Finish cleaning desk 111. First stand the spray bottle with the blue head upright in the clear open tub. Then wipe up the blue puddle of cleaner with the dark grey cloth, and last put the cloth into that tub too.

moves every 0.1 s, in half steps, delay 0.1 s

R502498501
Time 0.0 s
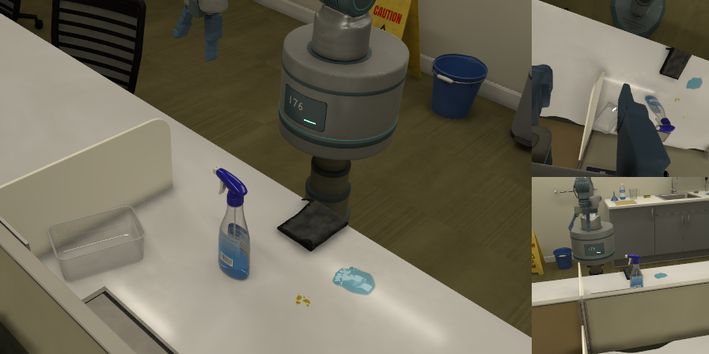C537 R474665576500600499573500431090e534548628

R503498497500498500500
R506500492499494498500
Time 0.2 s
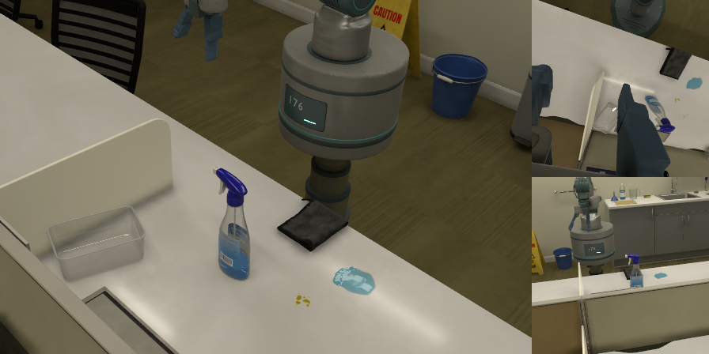C537 R474665575500600499573500432090e534548628

R509506481498486499500
R511510467495478497495
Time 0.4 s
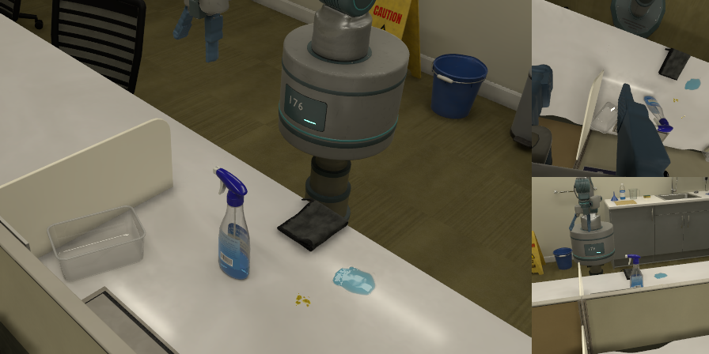C537 R475666574501600499576499435090e533548627

R516514451494466495500
R521518439492458494496
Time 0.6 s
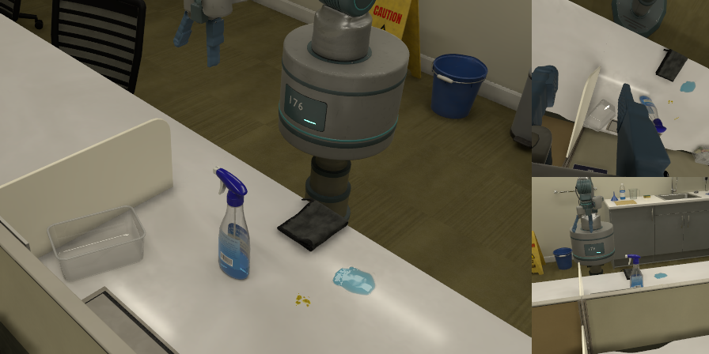C537 R476668569502600497582497443085e532549625

R527524425489448493500
R530528413486440494496
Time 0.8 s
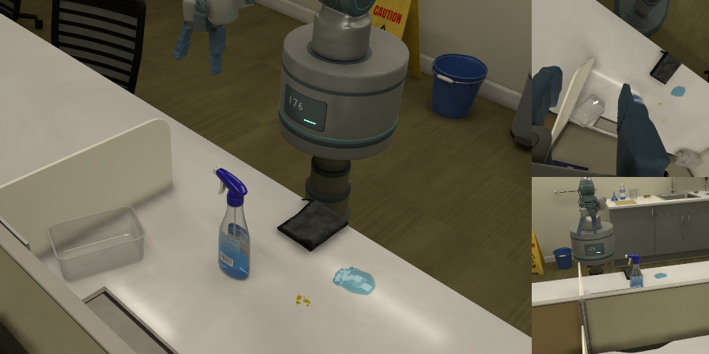C537 R479670562505600495591493459081e530550621

R534530406484436495500
R535530402482434495496
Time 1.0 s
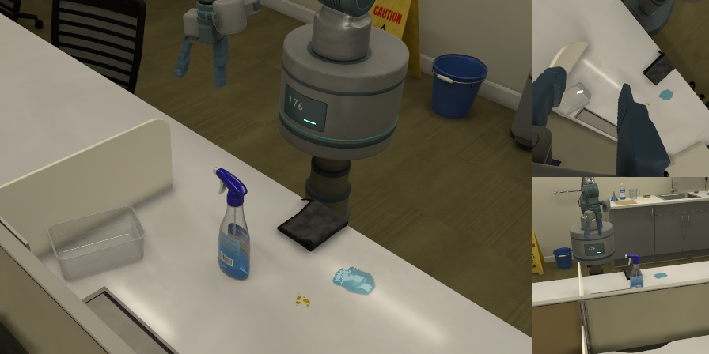C537 R482673552508599492598490480077e527553615

R535530402480434496500
R533530402480434496497
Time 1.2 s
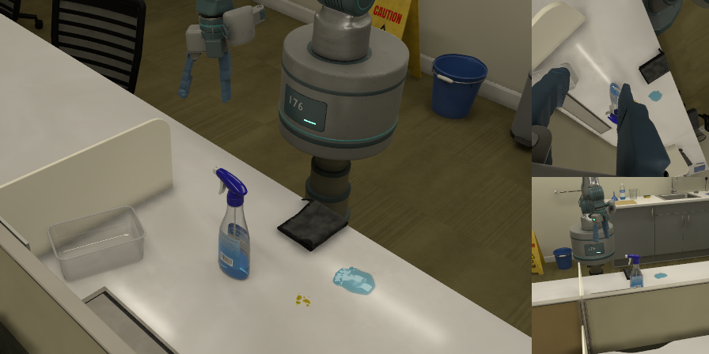C537 R485677542512599488599488504073e525556609

R531530405479436498500
R533530404477436499497
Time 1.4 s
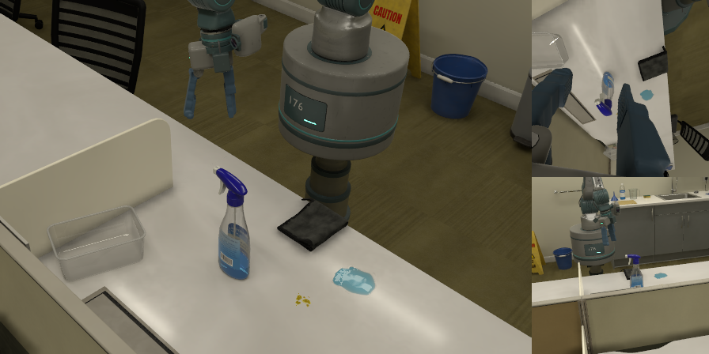C537 R488680532516598485596488527070e523559603

R531528411477440501500
R527524418477446501500
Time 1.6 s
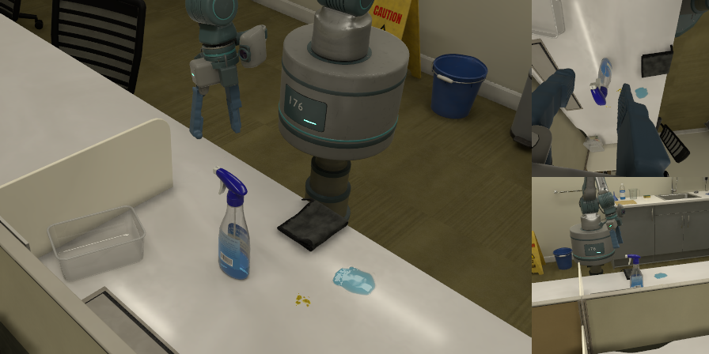C537 R492683523519596482587491548067e522563598

R521518433480456502500
R518514449484466501500
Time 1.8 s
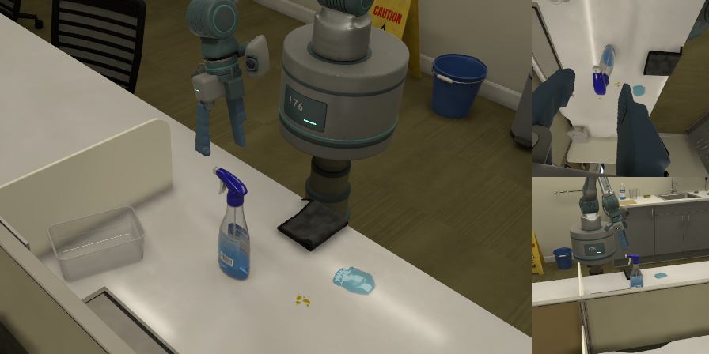C537 R494686515522595479578495562067e521566593

R514510462487476500500
R509506476492484500497
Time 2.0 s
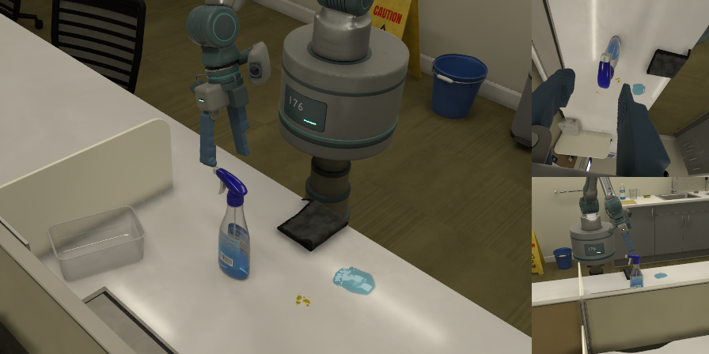C537 R495687511524594478572498569067e520568591

R503502489494490502500
R501498498
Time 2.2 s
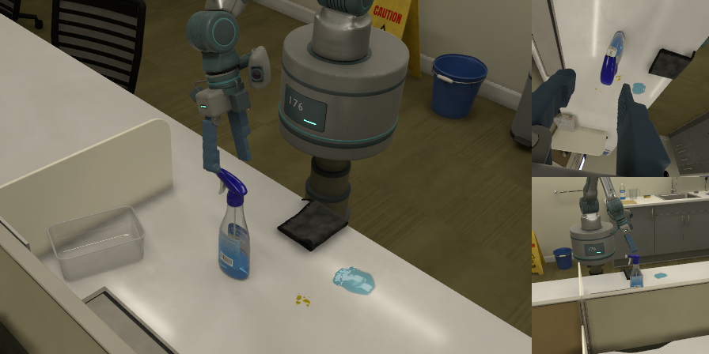C537 R496688509524594477569500572064e520569590

hold
hold
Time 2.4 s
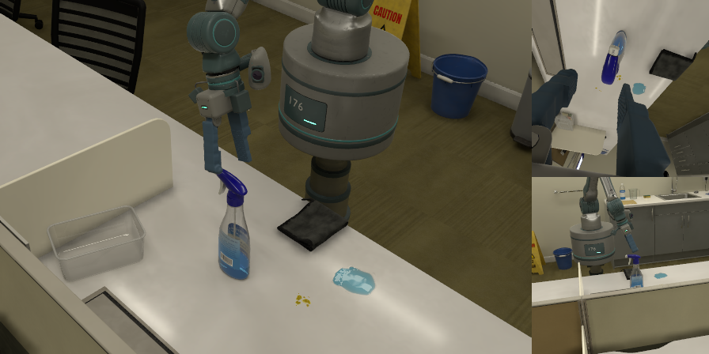C537 R496688509524594477569500572064e520569590

hold
hold
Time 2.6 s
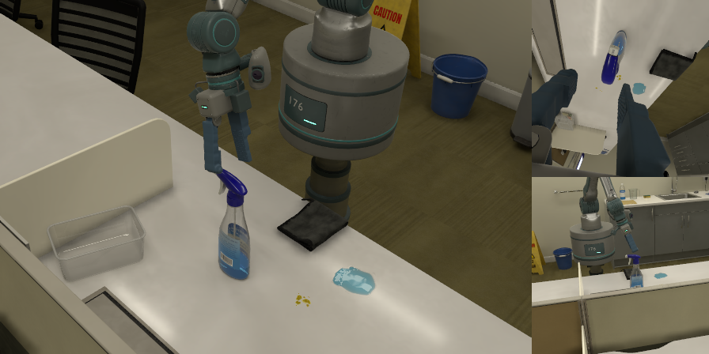C537 R496687509524594477569500572064e520569590

hold
hold
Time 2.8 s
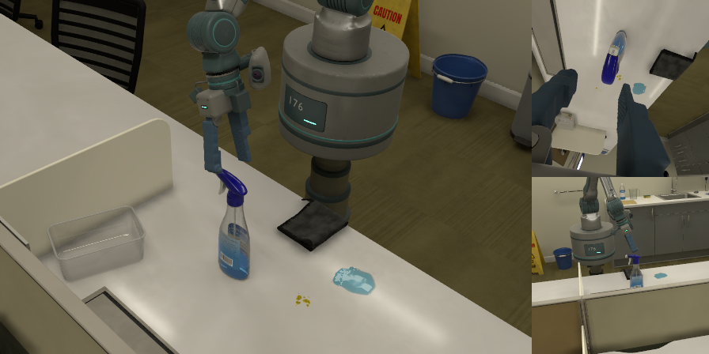C537 R496687509524594476569500572064e520569590

R501496504
R502494506
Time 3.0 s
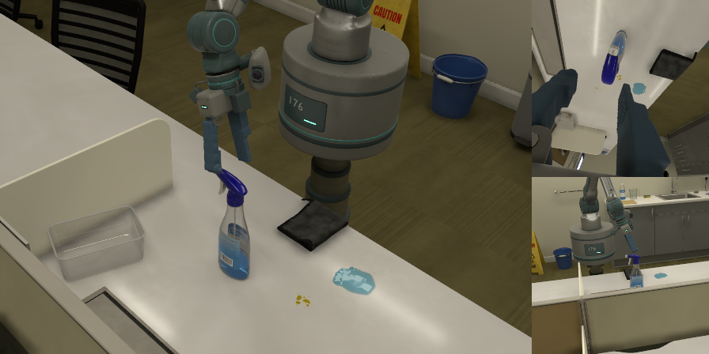C537 R496687509524594476569500572064e520569590

hold
hold
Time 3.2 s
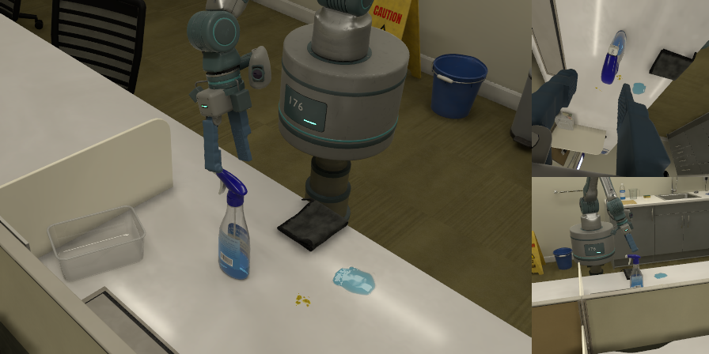C537 R496687510524594476569500572064e520569590

hold
R500510500
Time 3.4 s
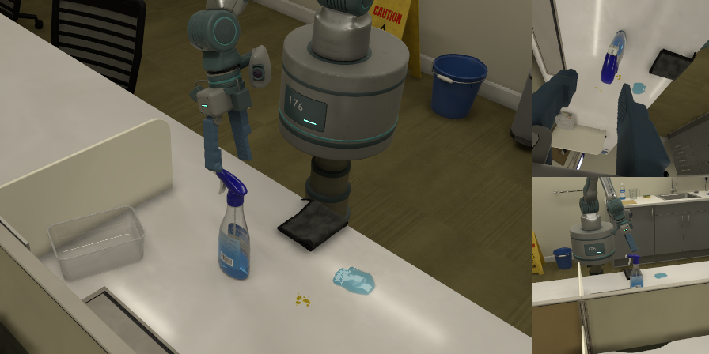C537 R496687510524594476569500572064e520569590

R502524499499500498497
R503550495
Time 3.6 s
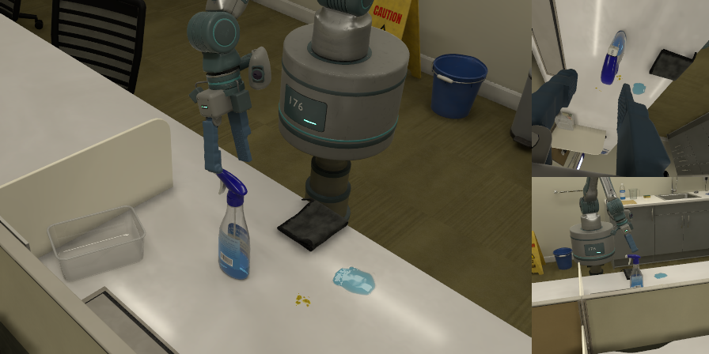C537 R496689509525594476569500572064e519570589

R500568494500500500492
R501578496
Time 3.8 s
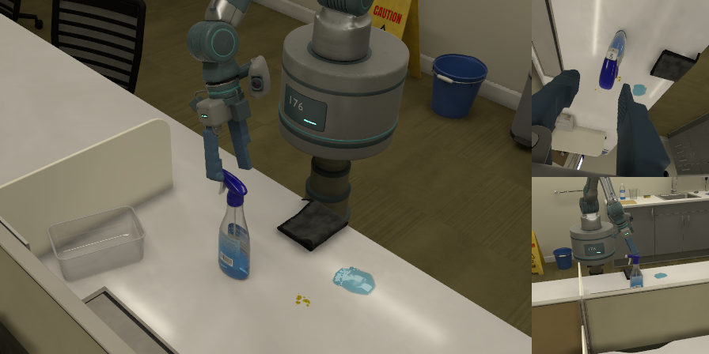C537 R496696509525594477569499572056e518573586

R499570496500500500491
R497552497
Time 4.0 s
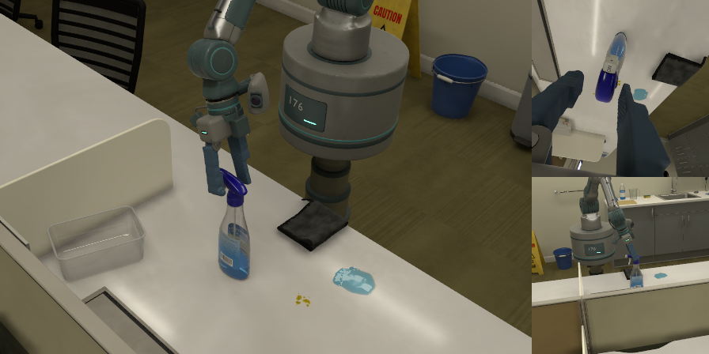C537 R496704508525594477569499572047e516577582

R494532495
R496514499
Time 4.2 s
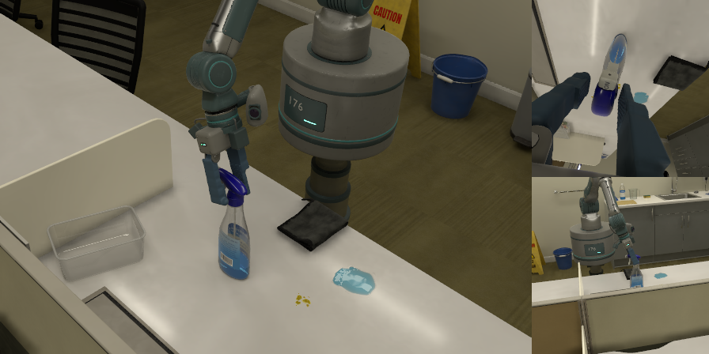C537 R495708507525594477569499572047e514580580

hold
hold
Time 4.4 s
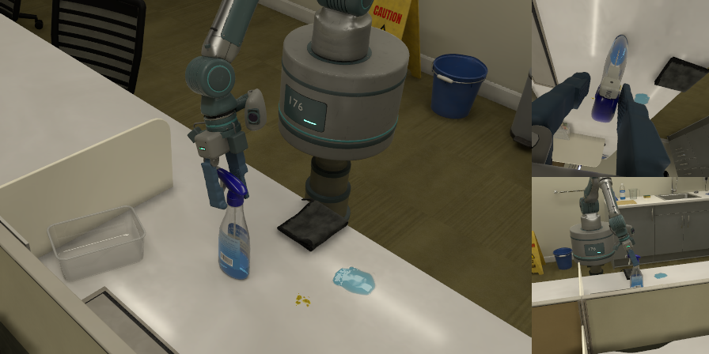C537 R495709507525594477569499572047e514581580

R501496502498500501460
R501496502498500501460
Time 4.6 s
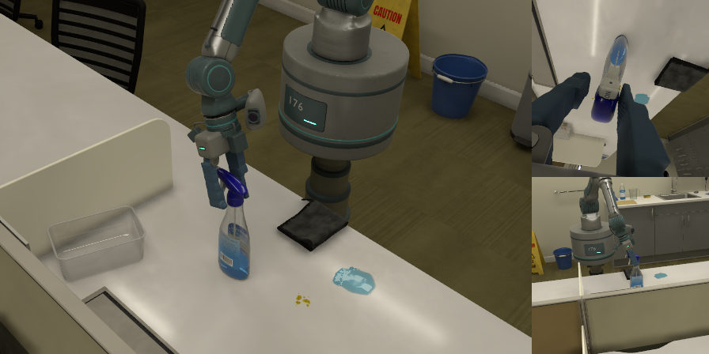C537 R495709507525594477569500572047e514580580

R501496502500500500460
R499496502500500500467
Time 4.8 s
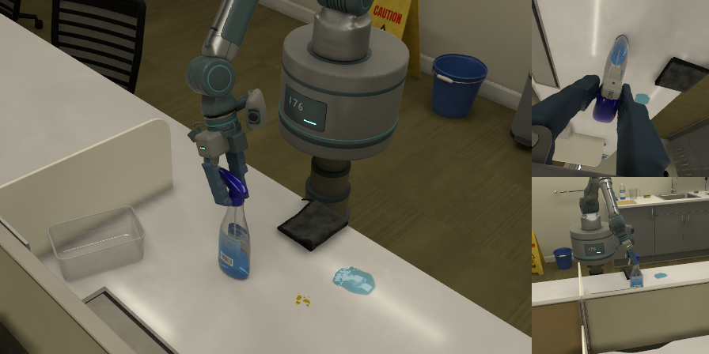C537 R495709507525594477569500572033e514580580

hold
hold
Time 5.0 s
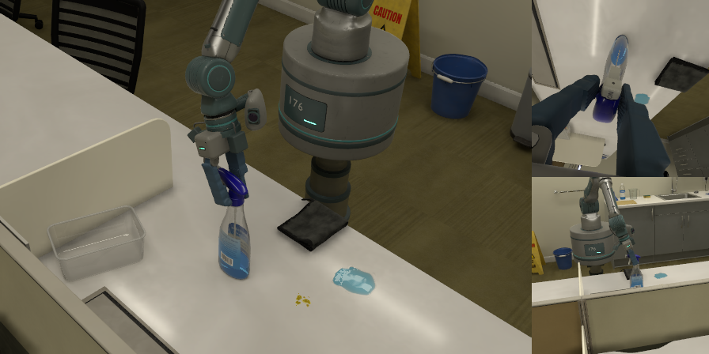C537 R495709507525594477569500572033e514580580

hold
R501484502
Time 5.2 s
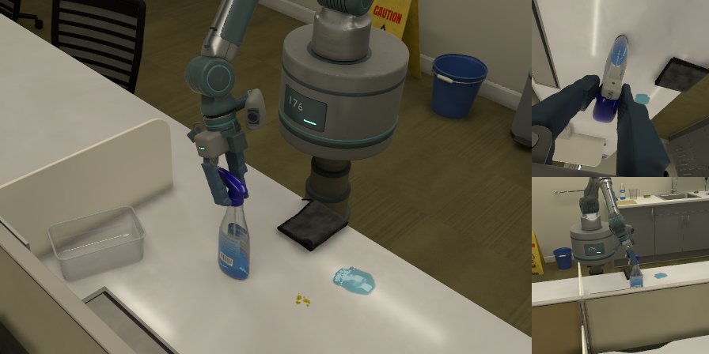C537 R495709507525594477569500572033e514580580

R501466502
R499438502500502500500
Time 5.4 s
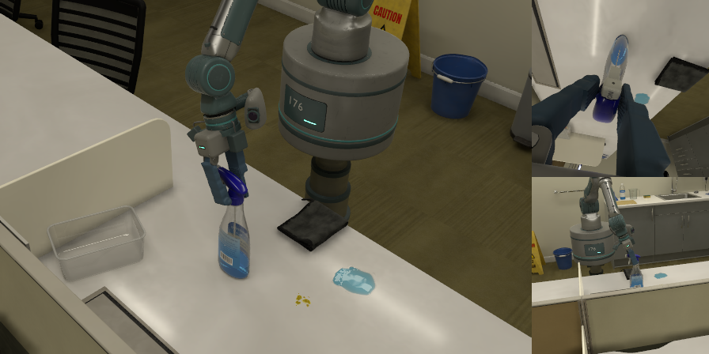C537 R495706507525594477569500572033e515579581

R493418504500504500500
R473414502500510500500
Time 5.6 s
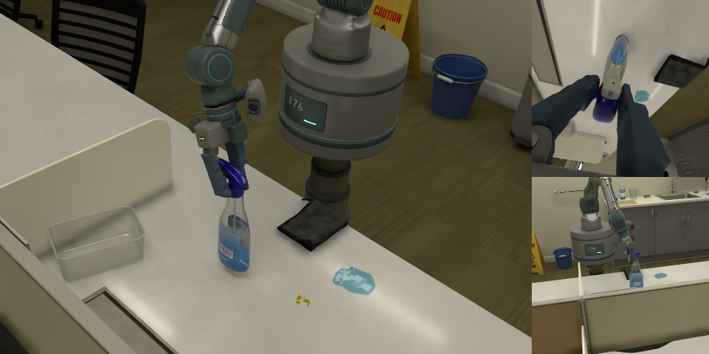C537 R495699507525594476570500571033e516575584

R452426500500518500500
R424442498500528500500
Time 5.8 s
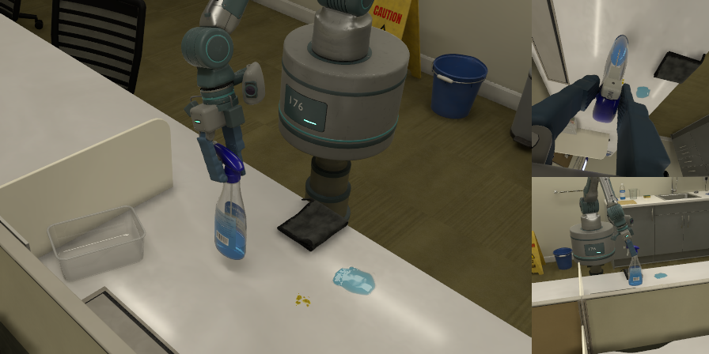C537 R490691507523594475574499567033e516573587

R403452496498536501500
R382464496498542501500
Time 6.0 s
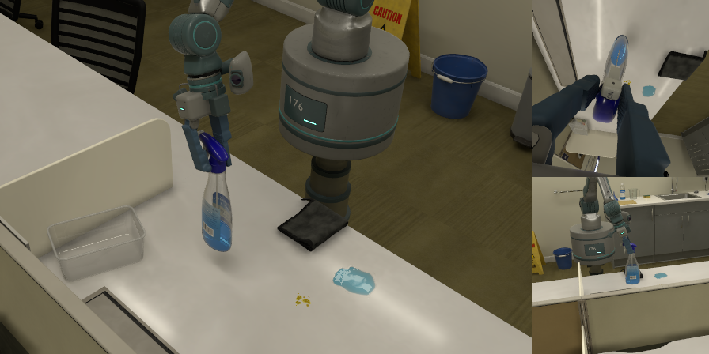C537 R481686506520594473581499558033e514573589

R369474496499546502500
R361484497501546502500
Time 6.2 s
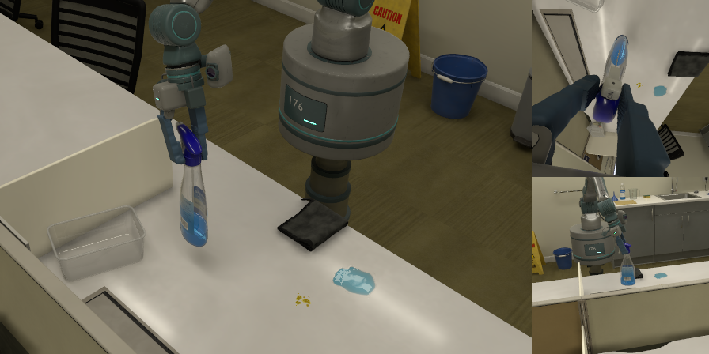C537 R471684506517594470588499548033e511574590

R360490495499546502500
R360496495499546502500
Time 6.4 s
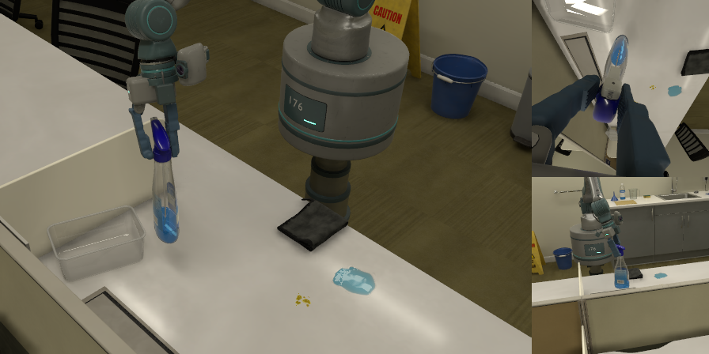C537 R454683505511594468595499530033e503579590

R360496495499546502500
R365496497499544502500
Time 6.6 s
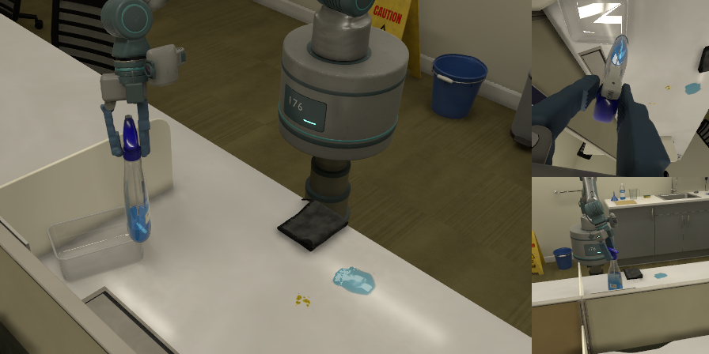C537 R439683504506594467599498514033e497585589

R375498496499542502500
R397498498499534504500
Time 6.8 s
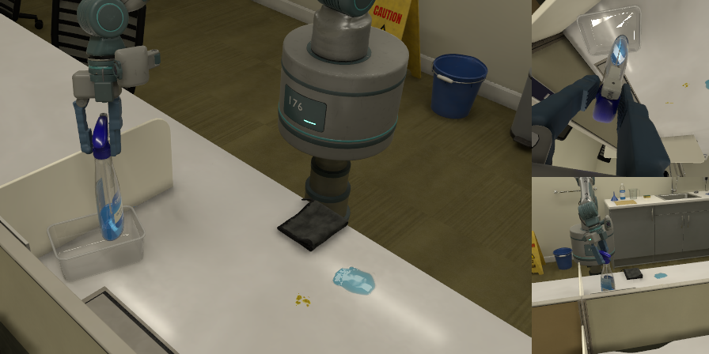C537 R426683504502594467600498500033e492592588

R420498497499528504500
R447496497499518502500
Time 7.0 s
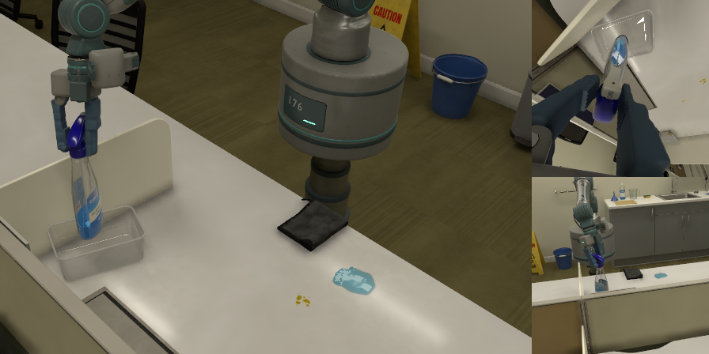C537 R417683504497594467599499490033e488598587

R468496499499512502500
R485496500
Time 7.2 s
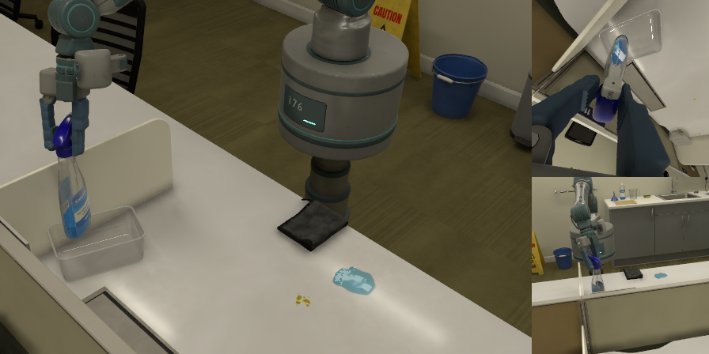C537 R413683503496594467599499485033e486601587

hold
hold
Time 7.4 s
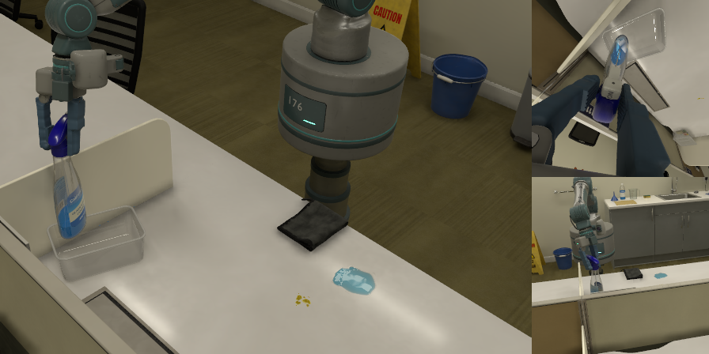C537 R412683503495594467599500485033e486601587

hold
hold
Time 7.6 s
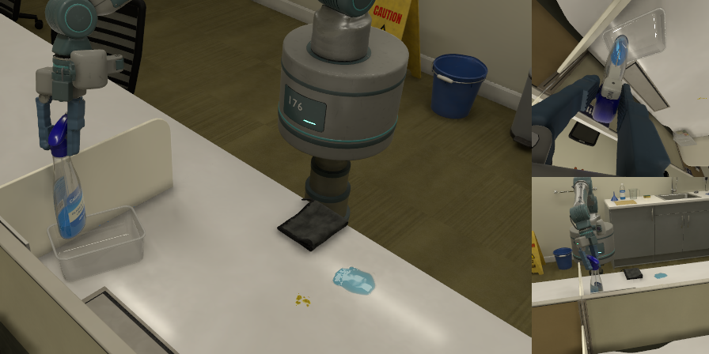C537 R413683503495594467599500485033e486601587

R504496501
R506496500
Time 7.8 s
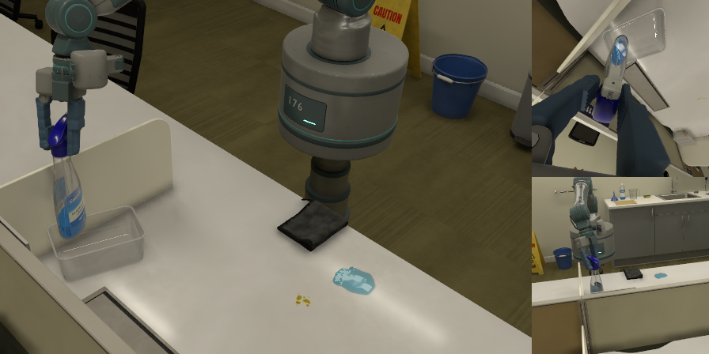C537 R413683503495594467599500485033e486601587

hold
R504496501
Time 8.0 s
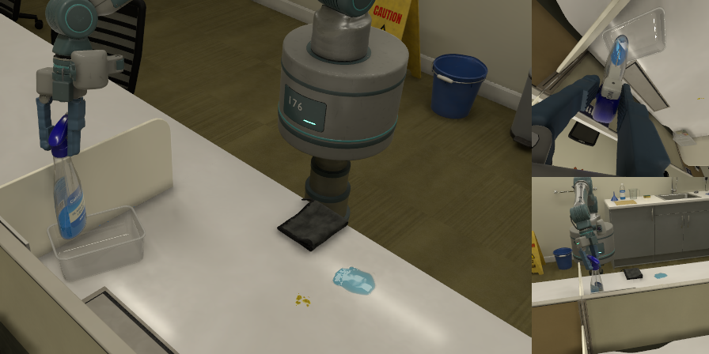C537 R413683503495594466599500485033e486601587

hold
hold
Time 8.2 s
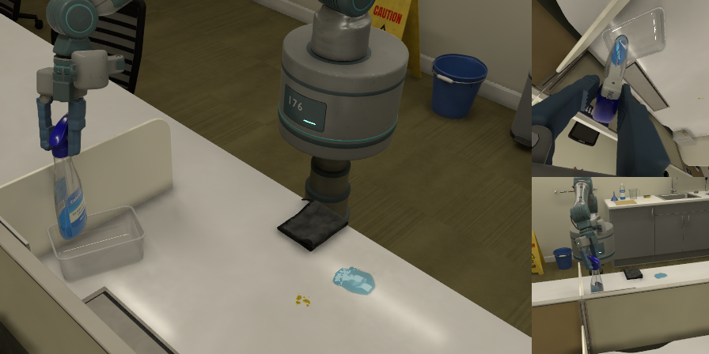C537 R413683503495594467599500485033e486601587

R502508501
R502524501
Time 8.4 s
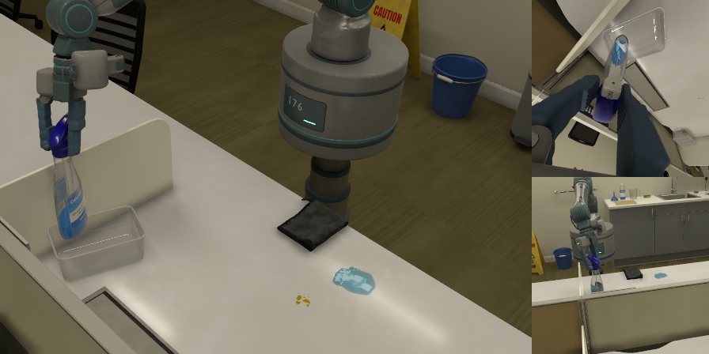C537 R413684503495594466599500485033e486601587

R502550501
R501568502
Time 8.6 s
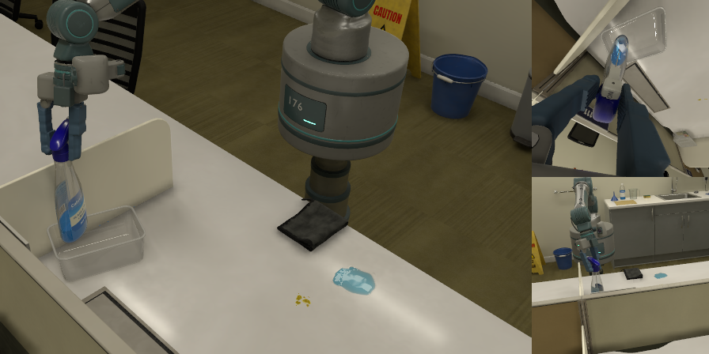C537 R413688503495594467599500485033e486603586

R501578502
R502578501498500501500
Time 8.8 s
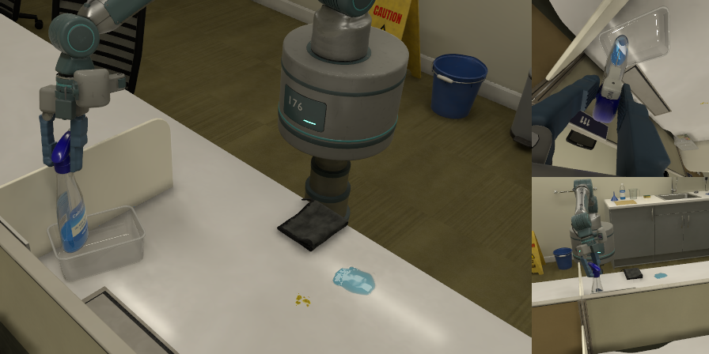C537 R413697503495594467599500485033e484607585

R502558501
R503538503
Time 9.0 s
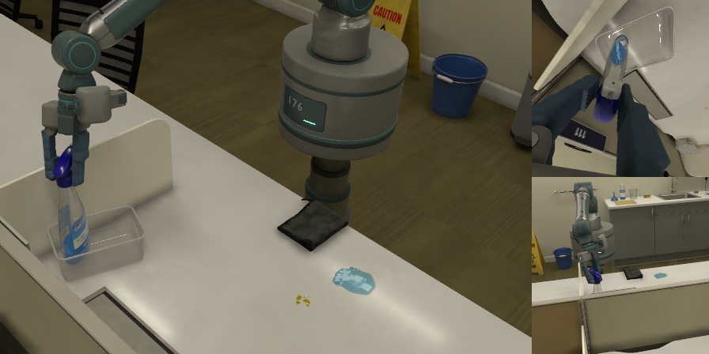C537 R413704503495594466599500485033e483610584

R503520503
R505518503
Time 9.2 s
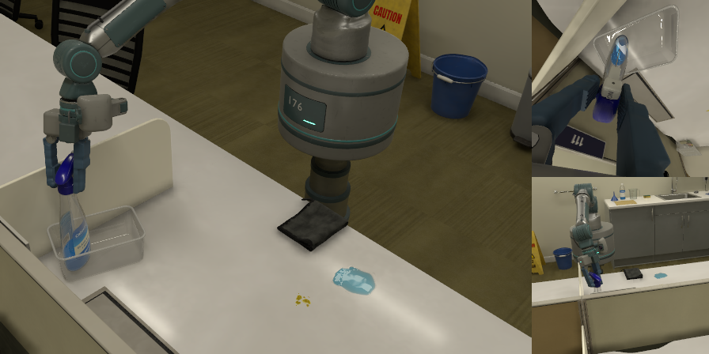C537 R413707503495594466599500485033e483611584

hold
R502500501
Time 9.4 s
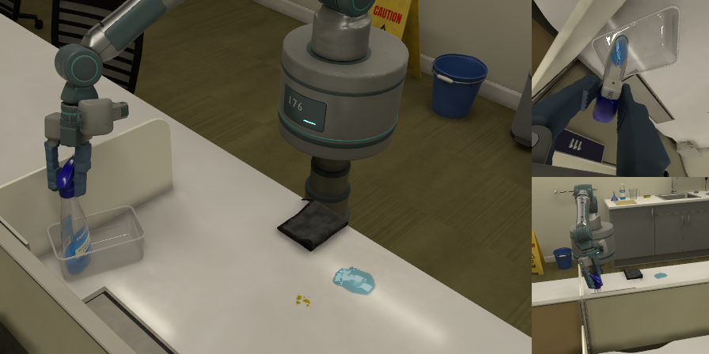C537 R413708503495594466599500485033e483611584

R502500501
hold
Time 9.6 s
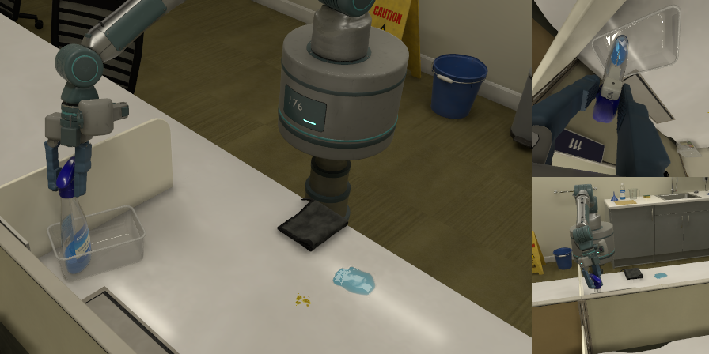C537 R413708503495594466599500485033e483612584

hold
R502496501
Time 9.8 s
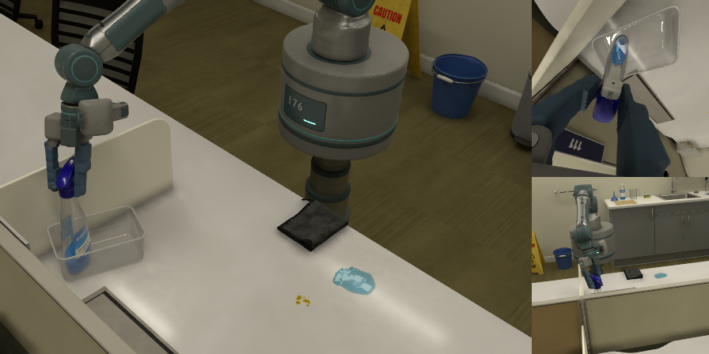C537 R413708503495594466599500485033e483612584

hold
hold
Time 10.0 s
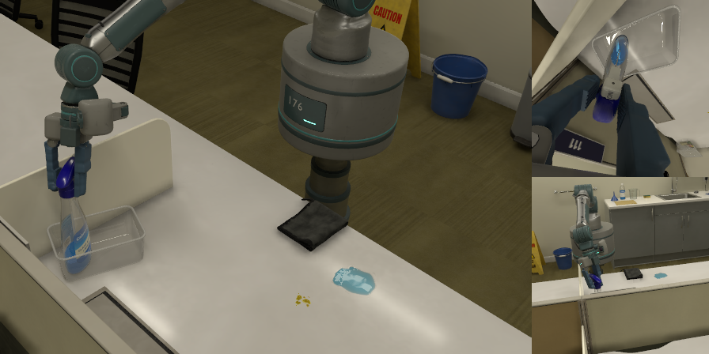C537 R413708503495594466599500485033e483612584

hold
R502498501500500500519
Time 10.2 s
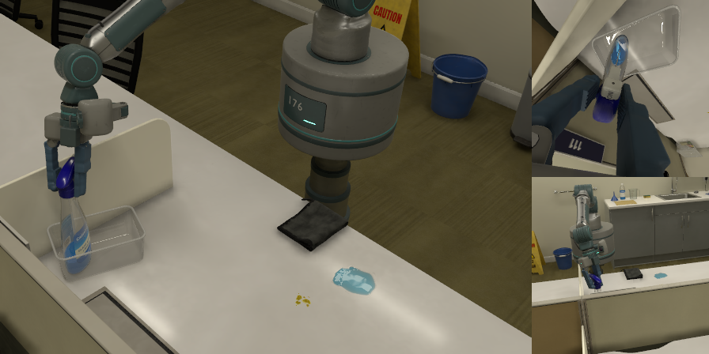C537 R413708503495594466599500485033e483612584

hold
hold
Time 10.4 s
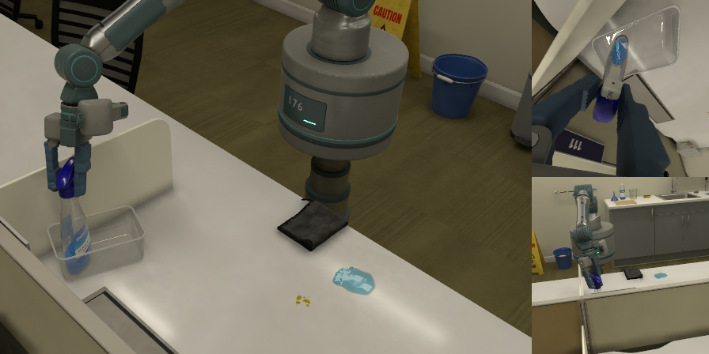C537 R413708503495594466599500485043e483612584

hold
R505492503
